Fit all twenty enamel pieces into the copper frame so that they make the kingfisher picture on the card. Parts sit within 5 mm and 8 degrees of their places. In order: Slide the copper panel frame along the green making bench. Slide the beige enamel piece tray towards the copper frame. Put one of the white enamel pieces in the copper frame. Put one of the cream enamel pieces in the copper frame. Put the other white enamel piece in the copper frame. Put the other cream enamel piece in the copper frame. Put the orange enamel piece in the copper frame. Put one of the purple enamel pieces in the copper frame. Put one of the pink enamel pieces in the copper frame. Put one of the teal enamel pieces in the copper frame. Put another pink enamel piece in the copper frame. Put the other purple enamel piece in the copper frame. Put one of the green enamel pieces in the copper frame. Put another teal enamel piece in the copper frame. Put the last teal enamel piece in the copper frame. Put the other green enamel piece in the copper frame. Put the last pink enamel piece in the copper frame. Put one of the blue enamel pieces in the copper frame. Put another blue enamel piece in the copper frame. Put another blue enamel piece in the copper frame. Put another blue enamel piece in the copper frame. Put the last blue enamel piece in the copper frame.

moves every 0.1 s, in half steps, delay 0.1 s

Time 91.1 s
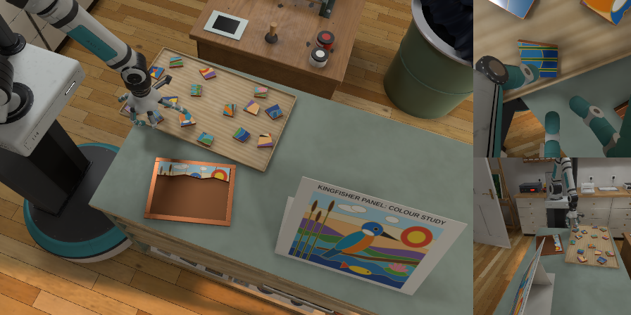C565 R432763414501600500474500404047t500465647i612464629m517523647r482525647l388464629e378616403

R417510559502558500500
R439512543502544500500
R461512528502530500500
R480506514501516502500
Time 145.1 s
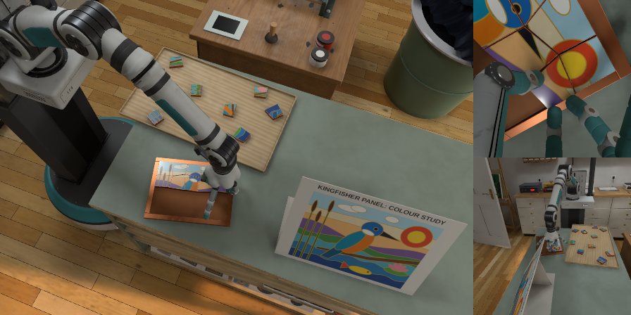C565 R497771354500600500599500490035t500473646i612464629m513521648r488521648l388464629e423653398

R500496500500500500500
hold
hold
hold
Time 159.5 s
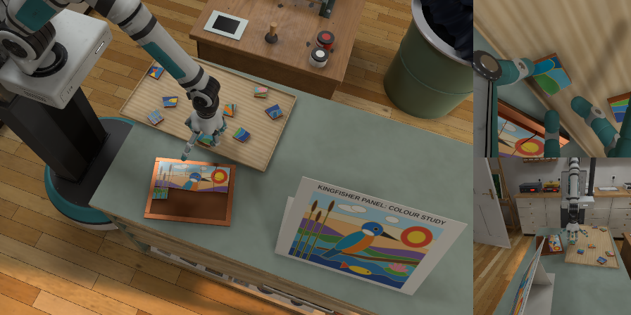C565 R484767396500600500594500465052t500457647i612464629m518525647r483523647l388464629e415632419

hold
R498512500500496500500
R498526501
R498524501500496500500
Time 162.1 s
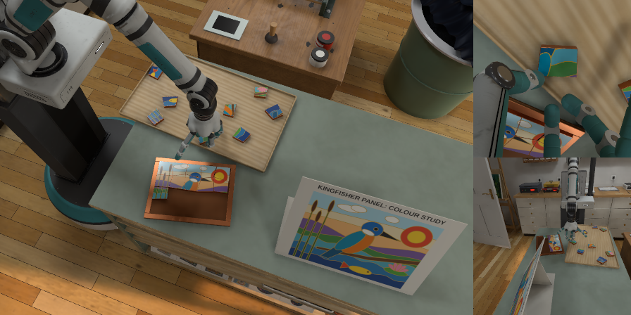C565 R482765393500600500586500450028t500472646i612464629m511516647r488516647l388464629e413631418

hold
R498498500500496500500
R498498501500486500500
R497500503500470500500
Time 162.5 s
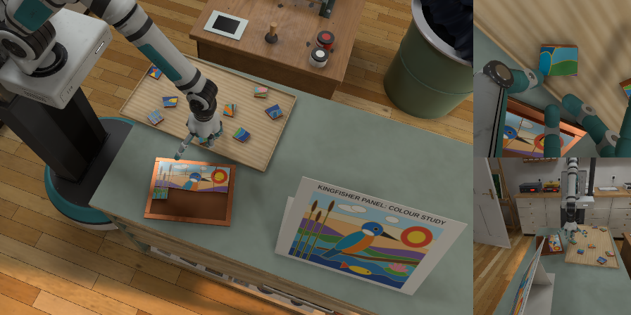C565 R482765393500600500589500454029t500472646i612464629m512516647r488516647l388464629e413631417

R497500505500448500500
R497500505500428498500
R496500507500418498500
R496500509500412500500
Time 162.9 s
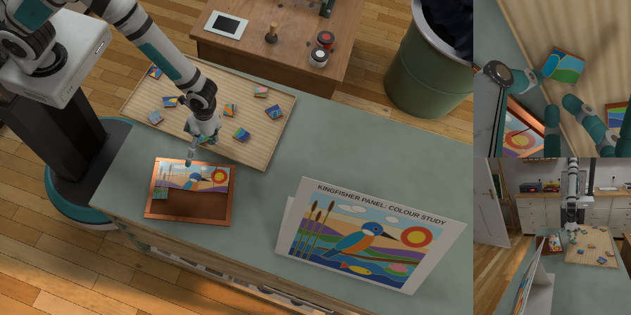C565 R482765395500600501600500502029t500472646i612464629m511516647r488516647l388464629e413631418

R496500509500410500500
R496500509500410500500
R496500509500410500500
R496500507500410500500
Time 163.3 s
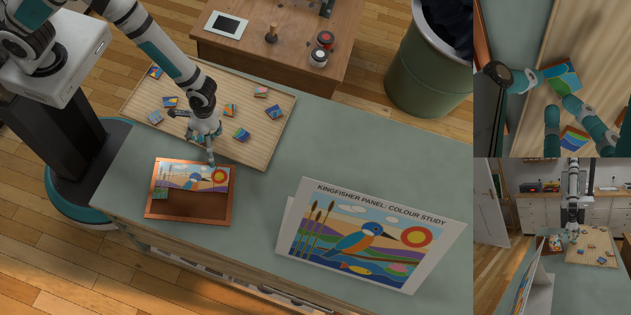C565 R481766397500600500575500566029t500472646i612464629m511516647r488516647l388464629e413630419

R496502507500410500500
R496502507500410498500
R496500509500410498500
R496500509500412500500
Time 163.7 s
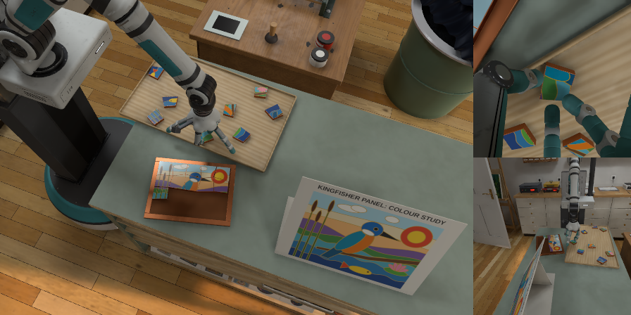C565 R481766399500600500516500599029t500472646i612464629m511516647r488516647l388464629e413630420

R496500507500420500500
R497500505500434500500
R497500503500454500500
R497498503500472498500
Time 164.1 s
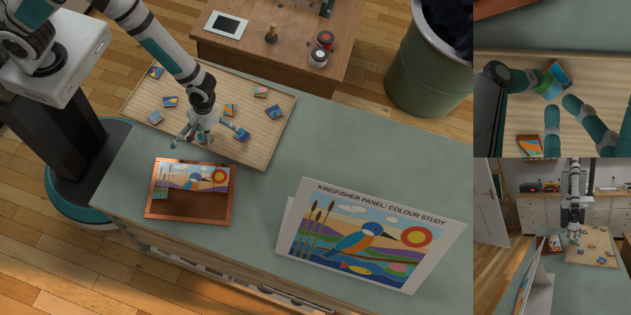C565 R481767400499600500469500595029t500472646i612464629m512516647r488516647l388464629e413630420

R498498501500486498500
hold
hold
Rt500498500m503504500r497505500
hold
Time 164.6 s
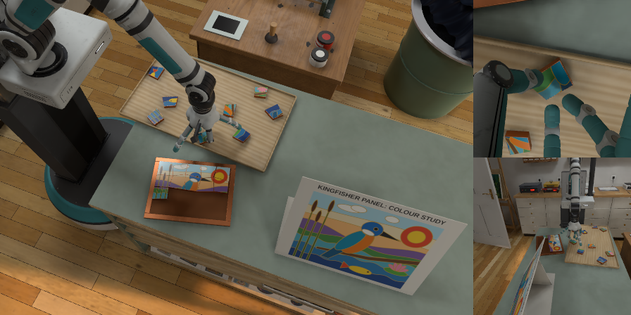C565 R481767401500600500461500592029t500472646i612464629m512516647r488516647l388464629e413630421

Rm503505500r497504500
Rm504505500r496505500
Rm504505500r496505500
Rm503504500
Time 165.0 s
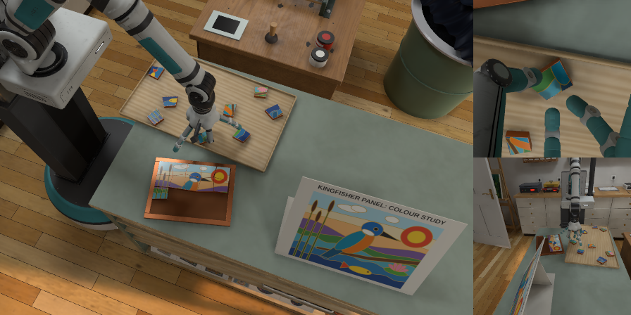C565 R481767401500600500461500592038t500470646i612464629m515521647r485521647l388464629e413630421

hold
hold
hold
R499512498500502500500
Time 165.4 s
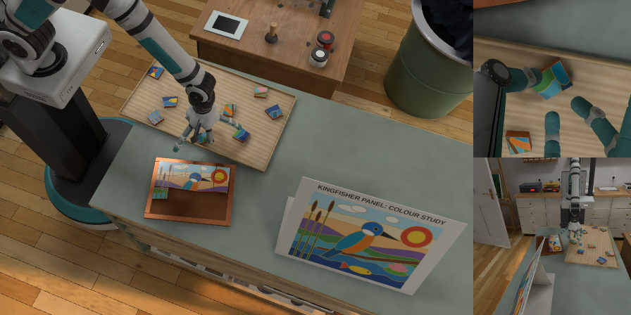C565 R481767401500600500461500592045t500470646i612464629m518524647r482525647l388464629e413630421

R499526498
R498524500
R498514500
R498506500
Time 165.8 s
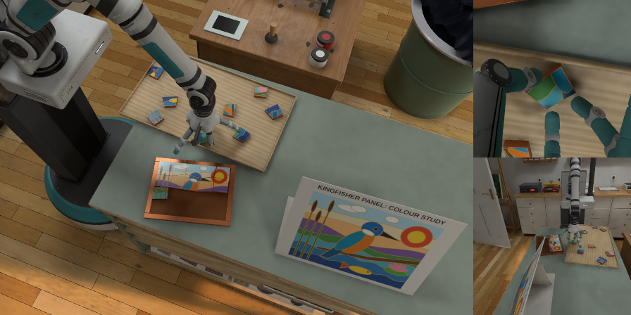C565 R481771401500600500462500592045t500470646i612464629m518525647r482525647l388464629e415632420

hold
hold
Rt500508501m497496501r503495501
Rt500507502
Rt500508501m497496501r503495501
